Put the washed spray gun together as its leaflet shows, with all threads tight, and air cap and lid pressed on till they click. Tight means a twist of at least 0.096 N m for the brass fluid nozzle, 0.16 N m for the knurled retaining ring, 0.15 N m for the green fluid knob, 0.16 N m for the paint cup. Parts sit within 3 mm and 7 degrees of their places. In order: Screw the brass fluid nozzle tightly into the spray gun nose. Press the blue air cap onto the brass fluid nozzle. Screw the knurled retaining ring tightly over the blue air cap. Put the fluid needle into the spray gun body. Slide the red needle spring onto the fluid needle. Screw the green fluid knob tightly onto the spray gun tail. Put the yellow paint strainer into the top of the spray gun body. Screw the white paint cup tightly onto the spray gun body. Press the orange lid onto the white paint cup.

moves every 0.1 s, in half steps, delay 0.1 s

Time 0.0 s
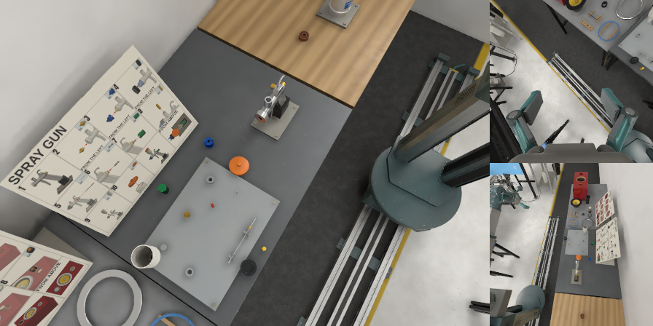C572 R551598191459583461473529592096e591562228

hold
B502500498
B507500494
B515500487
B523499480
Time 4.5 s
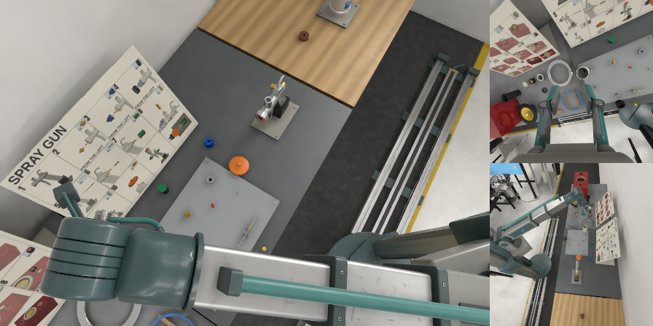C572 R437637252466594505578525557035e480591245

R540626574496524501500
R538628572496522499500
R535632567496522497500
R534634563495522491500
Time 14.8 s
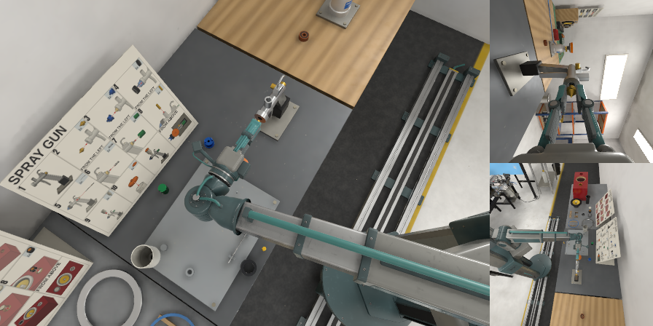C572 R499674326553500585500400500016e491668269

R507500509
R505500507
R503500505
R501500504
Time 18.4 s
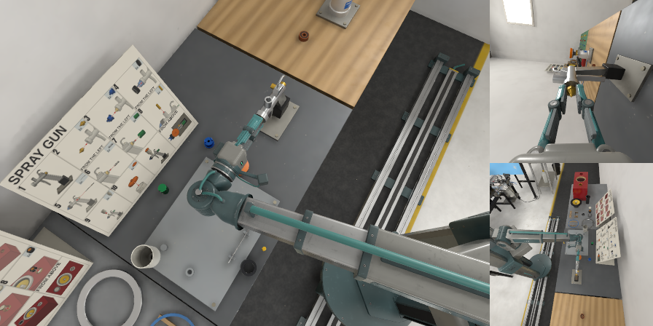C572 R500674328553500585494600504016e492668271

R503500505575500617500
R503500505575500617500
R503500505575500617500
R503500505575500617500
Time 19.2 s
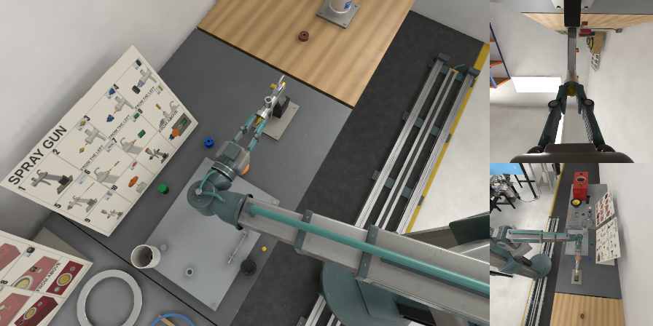C572 R500674328553500585416485552016e492668272

R504500503575500617500
R504500503569500611500
R503500505550500580500
R503500505526500542500
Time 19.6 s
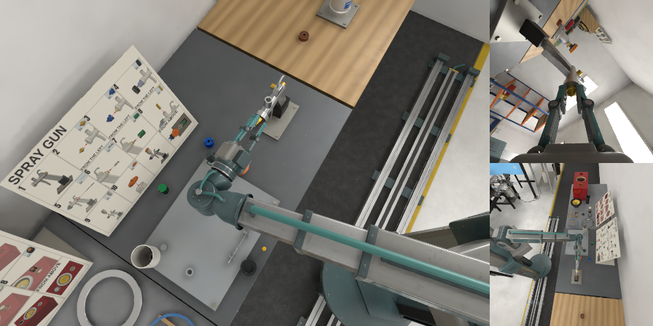C572 R500674328553500585451419531016e492667271

hold
hold
hold
R500500500
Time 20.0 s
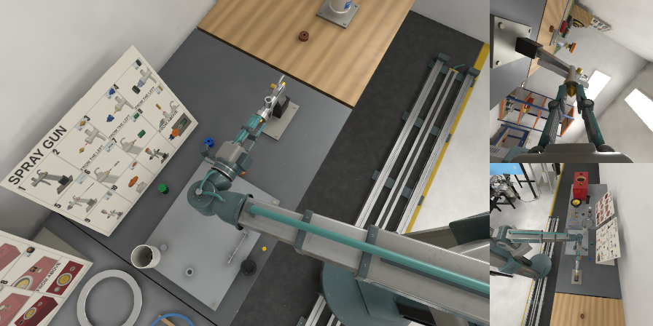C572 R500674328553500585460412525016e492667271

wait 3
R502500502500500500515
R502500502500500500512
hold
R500500500
R498500500498500498500
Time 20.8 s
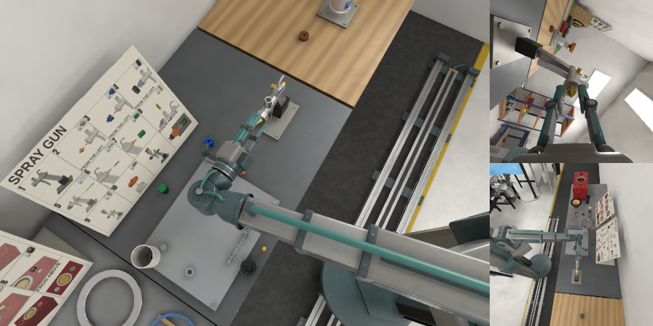C572 R500674329553500585460412525028e493667272

R500500500482500469500
R502500500459500432500
R502500500439500403500
R500500500430500391500
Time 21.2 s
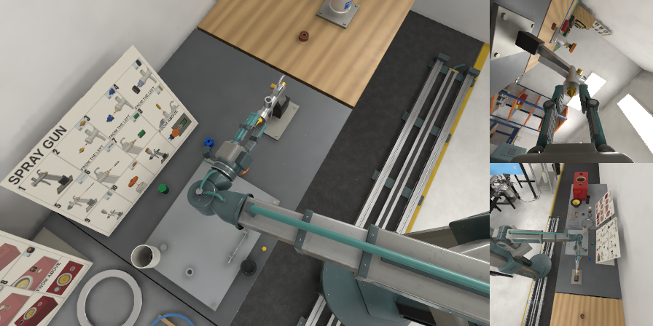C572 R500674329553500585441428536028e493668272

R500500500429500387500
R500500500429500387500
R500500500429500387500
R498500500429500387500
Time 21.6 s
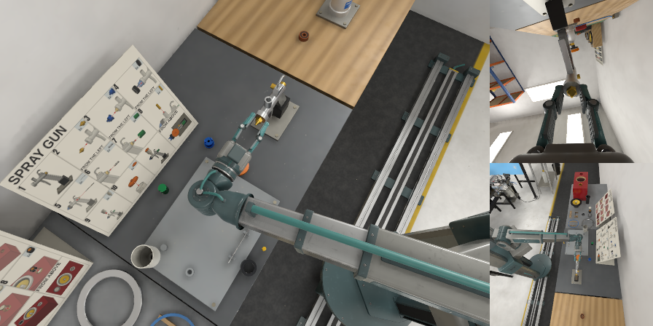C572 R500674329553500585415499553028e493668272

R498500500429500385500
R498500498429500385500
R500500498429500385500
R500500498429500387500
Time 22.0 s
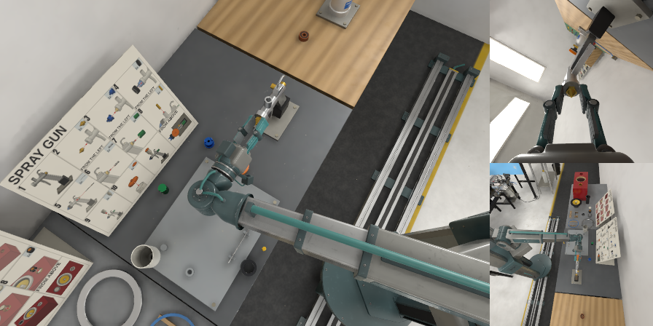C572 R500674328553500585440571537028e493668271

R500500500429500387500
R498500500429502387500
R498500500429502385500
R500500500427500385500
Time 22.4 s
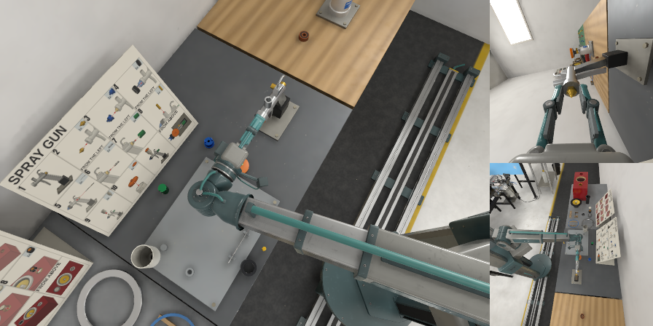C572 R500674328553500585502600499028e492668271

R500500500427500387500
R500500500429500387500
R500500500429500387500
R500500500429500385500
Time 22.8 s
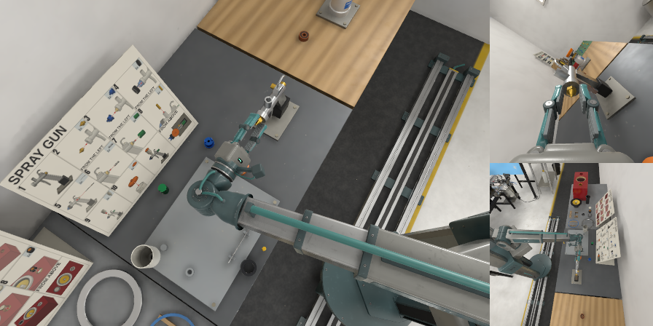C572 R500674328553500585563568461028e492668271

R500500500429500385500
R500500500429500387500
R500500500429500387500
R500500500427500387500
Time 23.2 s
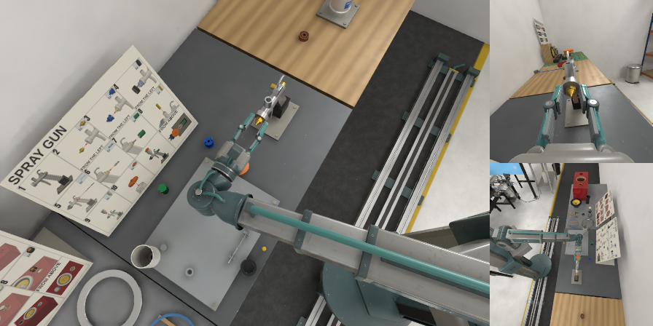C572 R500674328553500585585494447028e492668271

R500500500427500387500
R500500500429500389500
R500500500449500416500
R500500500472500454500
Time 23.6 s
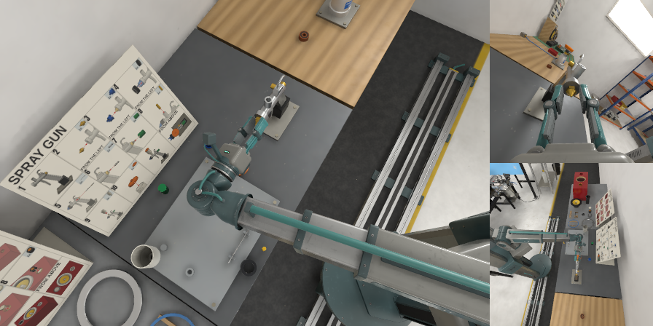C572 R500674328553500585556424465028e492667271

hold
R500500500497500495472
hold
R500500500500500500500
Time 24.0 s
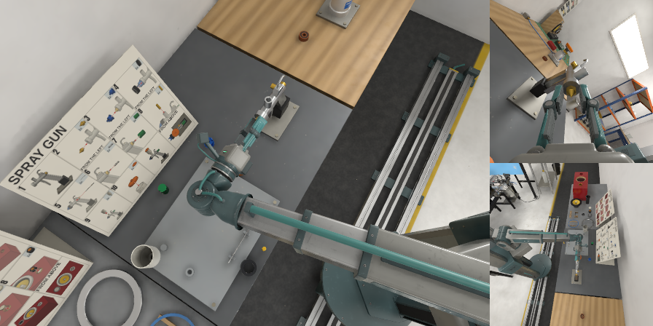C572 R500674328553500585545415472028e492668271

hold
hold
hold
R500500500502500502500
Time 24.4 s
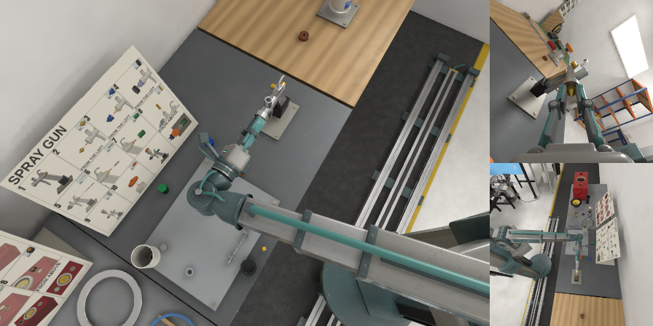C572 R500674328553500585545415472016e492668271

R500500500520500531500
R500500500543500569500
R500500500561500597500
R500500500570500609500
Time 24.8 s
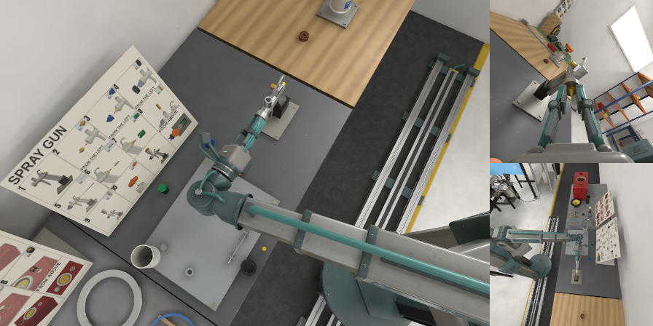C572 R500674328553500585563433460016e492668271

R500500500571500613500
R500500500571500613500
R500500500571500613500
R500500500573500613500
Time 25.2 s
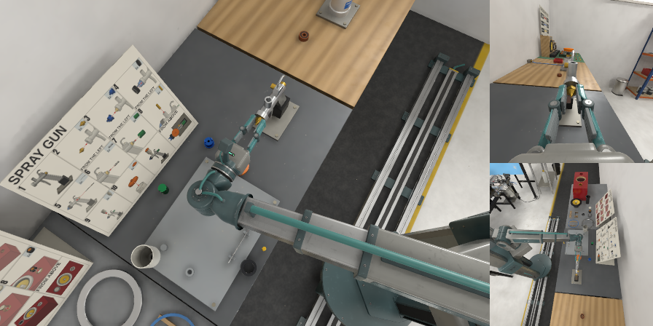C572 R500674328553500585585506447016e492667271

R500500500573500613500
R502500500573500613500
R502500500571500613500
R502500500571500615500
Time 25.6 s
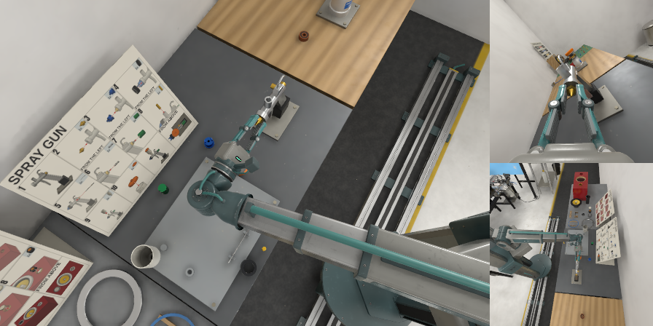C572 R500674328553500585548582470016e492668271

R502500500571500615500
R502500500571500615500
R502500500571500613500
R502500500571500613500
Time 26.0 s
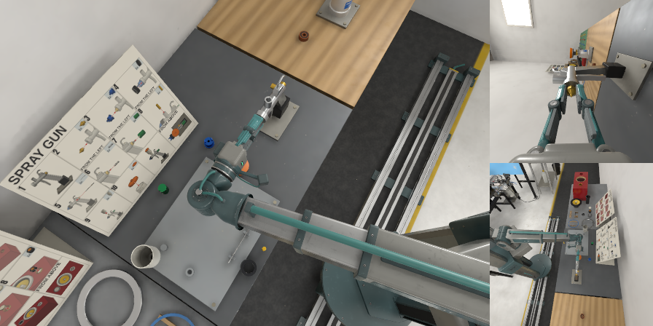C572 R500674329553500585491599505016e492668271

R502500500571500613500
R502500500571500615500
R502500500571502615500
R502500500571502615500
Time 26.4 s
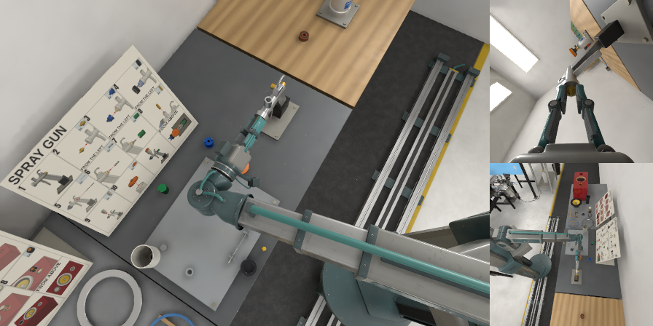C572 R500674329553500585433562541016e492667271

R502500500571502613500
R500500500573500613500
R500500500573500613500
R500500500573500615500
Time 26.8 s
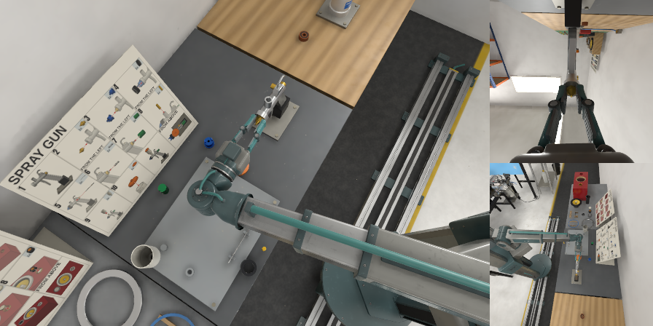C572 R500674329553500585416486552016e492668271

R500500500571500615500
R500500500569500611500
R500500500553500582500
R500500500530500547500
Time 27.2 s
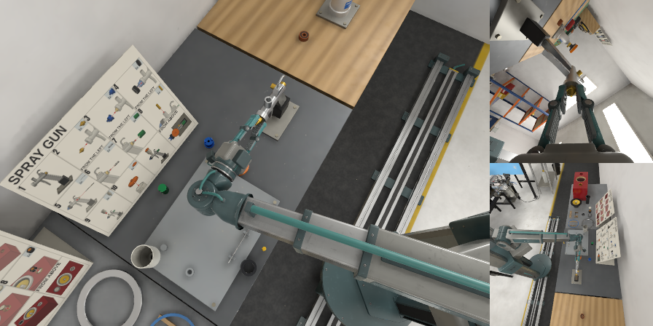C572 R500674329553500585450420532016e492668272

hold
hold
hold
R500500500500500500515
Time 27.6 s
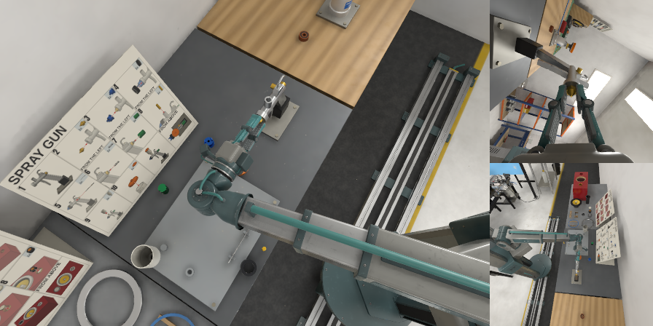C572 R500674329553500585461411525016e492668271

R500500500500500500512
hold
hold
R500500500498500498500
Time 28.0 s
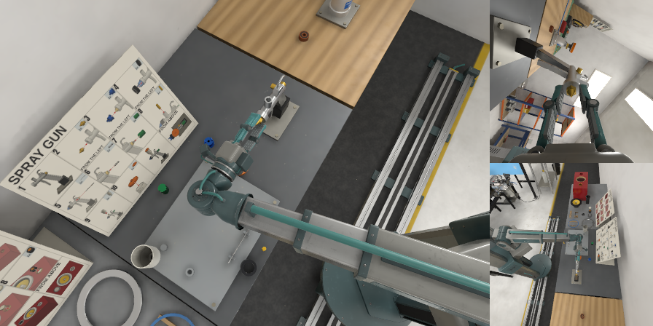C572 R500674329553500585461411525028e492668271

R500500500482500471500
R500500500460500436500
R500500500442500407500
R500500500434500396500
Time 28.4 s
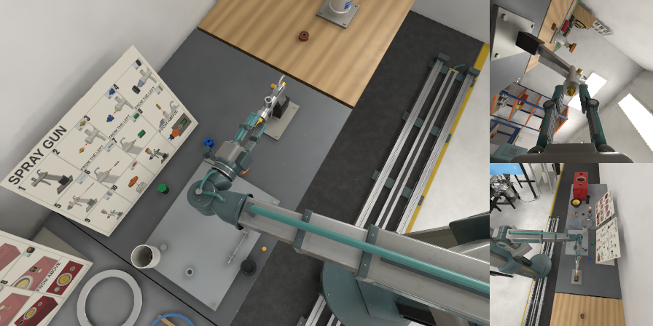C572 R500674329553500585443426536028e492668271

R500500500432500394500
R500500500432500394500
R500500500432500392500
R500500500432500392500
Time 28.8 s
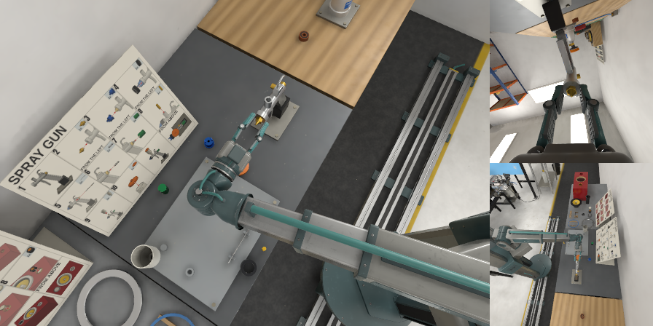C572 R500674329553500585415493553028e492667271

R500500500432500392500
R500500500432500394500
R500500500432500394500
R500500500432500394500
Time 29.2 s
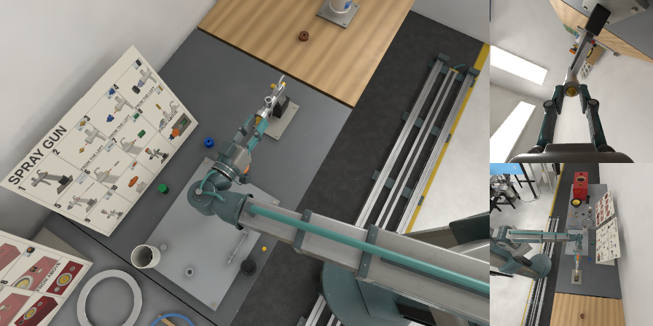C572 R500674328553500585440571537028e492667272

R500500500432500392500
R500500500432500392500
R500500500434500392500
R500500500434500394500
